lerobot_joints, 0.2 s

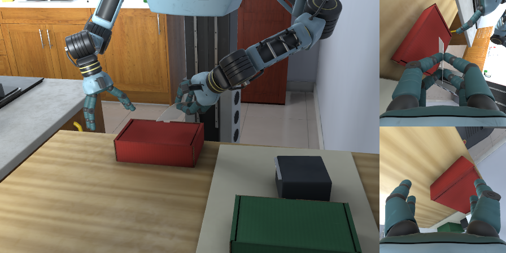R joints 23 18 -32 96 43 -97 -113, 445 -88 114, -4 29 -96, -86 48 18, 112, tips 18 -66 131, 19 66 131, -19 66 131, -19 -66 131. L joints 45 55 -63 89 120 -72 75, 425 153 183, -23 -76 -61, -40 -49 77, 0, tips 19 7 130, 19 -6 130, -19 -6 130, -19 6 130. Torso joints 866. Base. Camera 1336 633 616, -80 -41 -44, -44 90 -3
{"right_j1.pos": 22.5, "right_j2.pos": 18.4, "right_j3.pos": -31.9, "right_j4.pos": 96.3, "right_j5.pos": 43.3, "right_j6.pos": -97.4, "right_j7.pos": -113.1, "right_grip.pos": 100, "right_thumb_x.pos": 18.2, "right_thumb_y.pos": -65.6, "right_thumb_z.pos": 130.8, "right_index_x.pos": 18.6, "right_index_y.pos": 66.1, "right_index_z.pos": 130.9, "right_middle_x.pos": -18.6, "right_middle_y.pos": 65.8, "right_middle_z.pos": 131.4, "right_ring_x.pos": -18.6, "right_ring_y.pos": -66.4, "right_ring_z.pos": 131.3, "left_j1.pos": 45.4, "left_j2.pos": 55.4, "left_j3.pos": -63.0, "left_j4.pos": 89.3, "left_j5.pos": 120.2, "left_j6.pos": -72.4, "left_j7.pos": 74.7, "left_grip.pos": 0, "left_thumb_x.pos": 18.5, "left_thumb_y.pos": 6.5, "left_thumb_z.pos": 130.1, "left_index_x.pos": 18.6, "left_index_y.pos": -5.6, "left_index_z.pos": 130.1, "left_middle_x.pos": -18.6, "left_middle_y.pos": -5.8, "left_middle_z.pos": 130.0, "left_ring_x.pos": -18.6, "left_ring_y.pos": 6.1, "left_ring_z.pos": 130.4, "t1.pos": 865.7, "forward.pos": 0.0, "left.pos": 0.0, "turn_left.pos": 0.0}

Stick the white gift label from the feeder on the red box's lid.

{"right_j1.pos": 21.7, "right_j2.pos": 15.1, "right_j3.pos": -30.5, "right_j4.pos": 96.8, "right_j5.pos": 37.8, "right_j6.pos": -100.7, "right_j7.pos": -94.4, "right_grip.pos": 100, "right_thumb_x.pos": 18.2, "right_thumb_y.pos": -65.6, "right_thumb_z.pos": 130.8, "right_index_x.pos": 18.6, "right_index_y.pos": 66.0, "right_index_z.pos": 131.0, "right_middle_x.pos": -18.6, "right_middle_y.pos": 65.8, "right_middle_z.pos": 131.4, "right_ring_x.pos": -18.6, "right_ring_y.pos": -66.3, "right_ring_z.pos": 131.3, "left_j1.pos": 39.0, "left_j2.pos": 59.0, "left_j3.pos": -63.4, "left_j4.pos": 99.7, "left_j5.pos": 119.4, "left_j6.pos": -54.2, "left_j7.pos": 89.1, "left_grip.pos": 0, "left_thumb_x.pos": 18.5, "left_thumb_y.pos": 0.6, "left_thumb_z.pos": 127.7, "left_index_x.pos": 18.6, "left_index_y.pos": 4.7, "left_index_z.pos": 124.9, "left_middle_x.pos": -18.6, "left_middle_y.pos": 3.4, "left_middle_z.pos": 125.8, "left_ring_x.pos": -18.6, "left_ring_y.pos": -5.7, "left_ring_z.pos": 124.3, "t1.pos": 865.7, "forward.pos": 0.0, "left.pos": -0.1, "turn_left.pos": 0.0}
